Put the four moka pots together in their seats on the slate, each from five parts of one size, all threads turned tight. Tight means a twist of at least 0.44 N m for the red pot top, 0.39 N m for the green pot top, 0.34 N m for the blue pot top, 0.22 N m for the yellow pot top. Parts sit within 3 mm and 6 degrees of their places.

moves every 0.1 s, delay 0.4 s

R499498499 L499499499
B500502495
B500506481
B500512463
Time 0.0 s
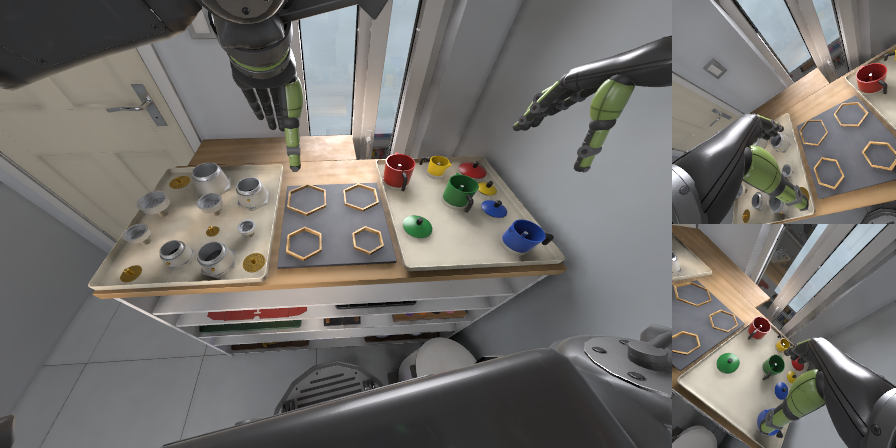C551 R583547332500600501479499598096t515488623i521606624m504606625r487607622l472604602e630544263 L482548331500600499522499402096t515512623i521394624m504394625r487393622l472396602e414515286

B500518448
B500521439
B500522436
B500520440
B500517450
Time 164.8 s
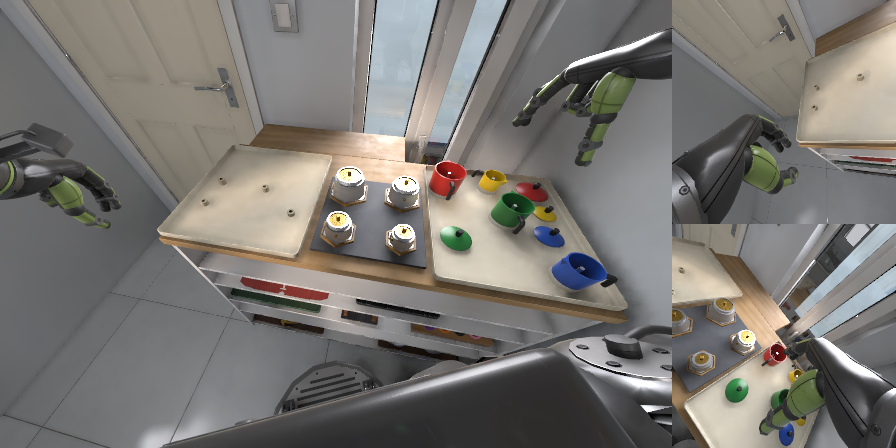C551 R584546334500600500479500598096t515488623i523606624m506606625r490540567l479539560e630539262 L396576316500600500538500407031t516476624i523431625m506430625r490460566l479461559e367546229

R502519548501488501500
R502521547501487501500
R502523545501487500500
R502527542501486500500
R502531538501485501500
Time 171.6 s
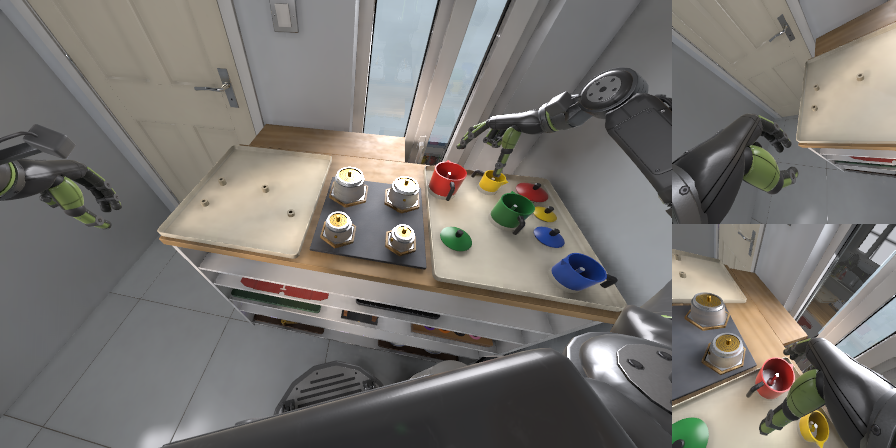C551 R590585375481598498455492589096t515488623i523606624m506606625r490540566l479539560e623557284 L396576316500600500538500407031t516476624i523431625m506430625r490460566l479461559e367546229

R496494510502495494500e490492511
R497495505501497496500e493495508
R498496501e497498503
Re499499501
R500499499
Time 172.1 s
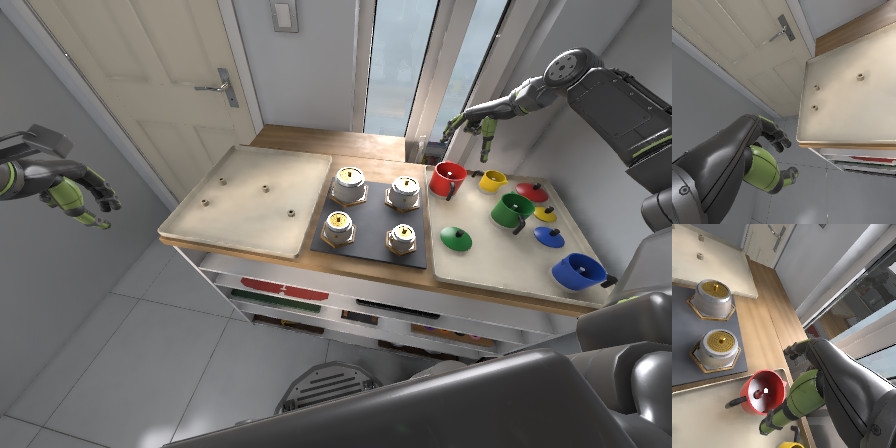C551 R585583386496600499439498579096t515488623i523606624m506606625r490540566l479539560e615549297 L396576316500600500538500407031t516476624i523431625m506430625r490460566l479461559e367546229

hold
hold
R500512499500499500500
R500525499
R500533499
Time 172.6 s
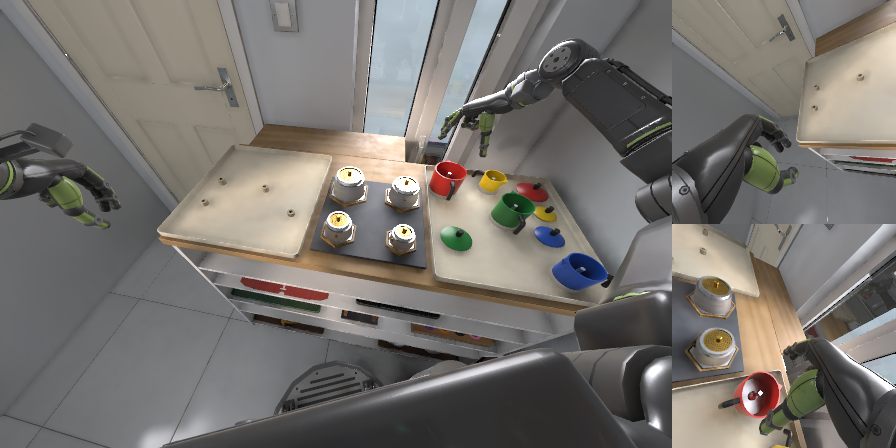C551 R585582388500600500437500577096t515488623i523606624m506606625r490540566l479539560e613547299 L396576316500600500538500407031t516476624i523431625m506430625r490460566l479461559e367546229

R500531499501500500500
R500521499
R500508499
hold
hold
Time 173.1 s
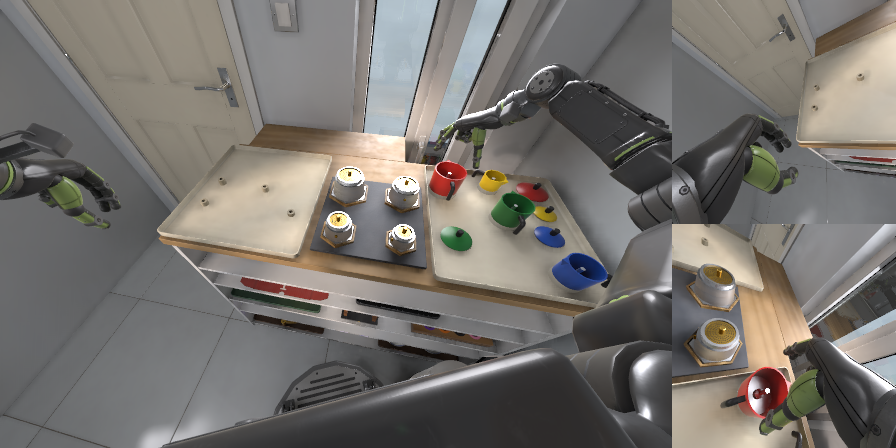C551 R585593388500600500436500577096t515488623i523606624m506606625r490540566l479539560e613551298 L396576316500600500538500407031t516476624i523431625m506430625r490460566l479461559e367546229

hold
R504509501
R507519502
R505524502
R501521500
R499512499
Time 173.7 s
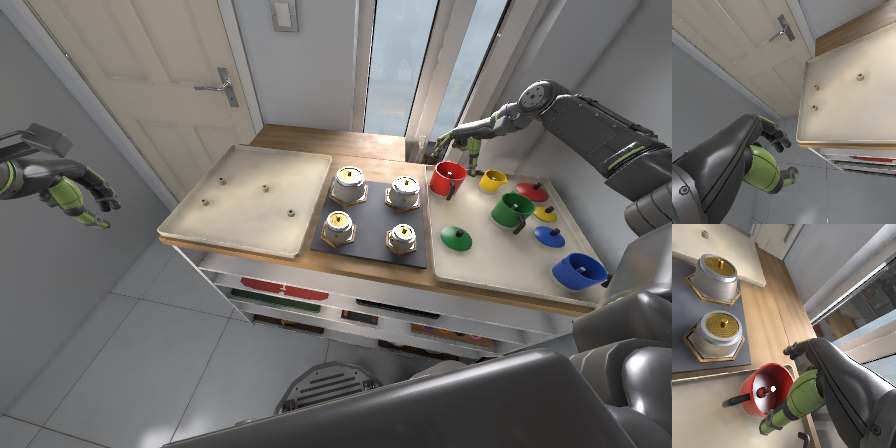C551 R585598388500600501436500577096t515488623i523606624m506606625r490540566l479539560e614553298 L396576316500600500538500407031t516476624i523431625m506430625r490460566l479461559e367546229

hold
hold
R500499499t500505501i500492501m500494500
Rt500512501i500487501m500488500
Rt500508501i501493501m500488500
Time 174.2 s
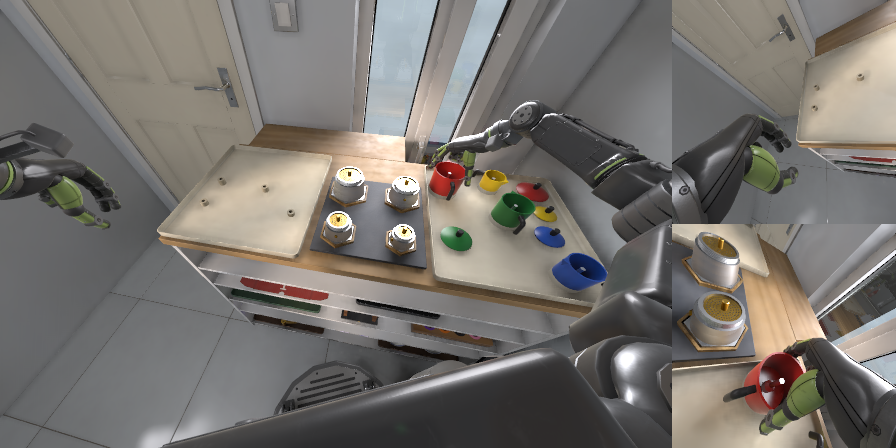C551 R587608389500600500436500577096t515488623i523606624m506606625r490540566l479539560e613557298 L396576316500600500538500407031t516476624i523431625m506430625r490460566l479461559e367546228

Rt500504501i500500501m500501500
Rt500509502i500498501m500502500r500500498l500500498
Rt500516503i499493502m500498501r500500497
Rt500517503i499490502m500495501r500500497l501500497
Rt501517501i499487501m500493500r500500497
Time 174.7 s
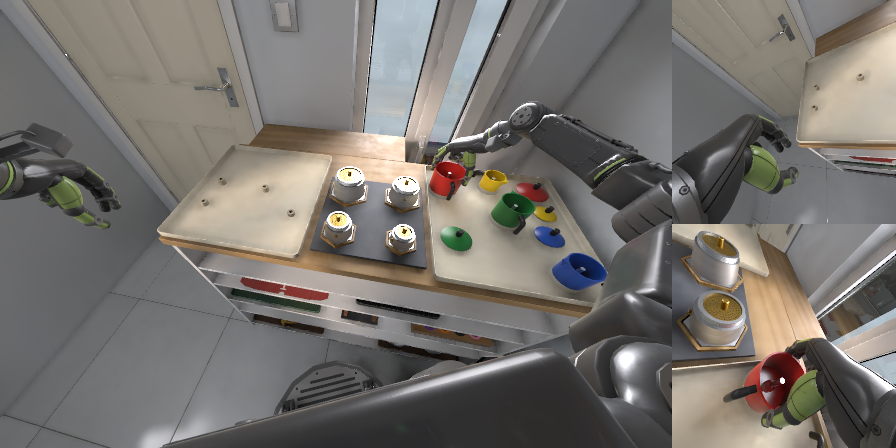C551 R587608389500600500436500577087t515495624i524597625m506596625r490540566l479539560e613557298 L396576316500600500538500407031t516476624i523431625m506430625r490460566l479461559e367546229

Rr500500497l501501497
Rr500500497
R500496499r500500497l500500498
R498484498i499490501r500500497l500500498
R495470498e501486501
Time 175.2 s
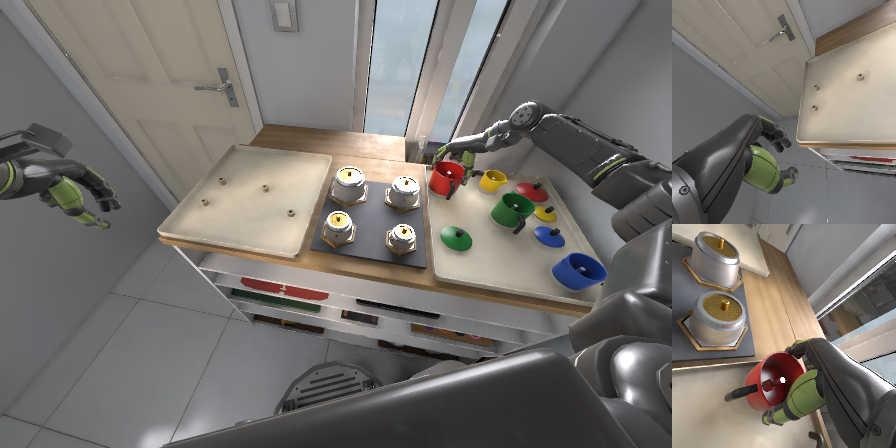C551 R587608389500600500436500577085t515498625i524598625m506597626r490540563l479539557e613557298 L396576316500600500538500407031t516476624i523431625m506430625r490460566l479461559e367546229

R484461497r500501498l500501498e499484502
R473459496500499500500
R466465496500495500500
R466473496500491500500i499490502r500501499l500501499
R468480497499486500500
